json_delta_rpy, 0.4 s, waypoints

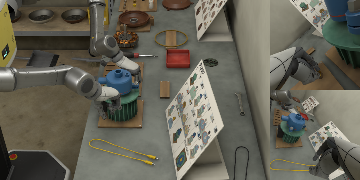R 582 -328 225, 0 0 -100, 71 70 0, 9, tips 16 32 134, 17 69 136, 7 47 81, -11 44 71. L 628 113 32, 0 1 -100, -99 15 0, 0, tips 17 -44 134, 25 -59 136, 7 -59 135, -10 -45 62. Base. Camera 798 -1569 1246, -7 80 -59, 100 6 -4

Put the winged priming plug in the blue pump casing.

{"right": {"position": {"x": -0.2, "y": 0.0, "z": 0.2}, "thumb": {"thumb_x": -0.1, "thumb_y": 0.2, "thumb_z": 0.0}, "index": {"index_x": -0.1, "index_y": -0.1, "index_z": 0.0}, "middle": {"middle_x": 0.0, "middle_y": 0.0, "middle_z": 0.1}, "ring": {"ring_x": 0.0, "ring_y": 0.1, "ring_z": -0.6}}, "left": {"position": {"x": -0.4, "y": -2.1, "z": 29.5}, "rotation": {"roll": 0.0, "pitch": 0.1, "yaw": -2.5}, "thumb": {"thumb_x": 1.0, "thumb_y": -14.9, "thumb_z": -5.2}, "index": {"index_x": -1.7, "index_y": 8.0, "index_z": -2.9}, "middle": {"middle_x": -0.9, "middle_y": 7.2, "middle_z": -3.3}, "ring": {"ring_x": -1.2, "ring_y": -2.4, "ring_z": -2.2}}}
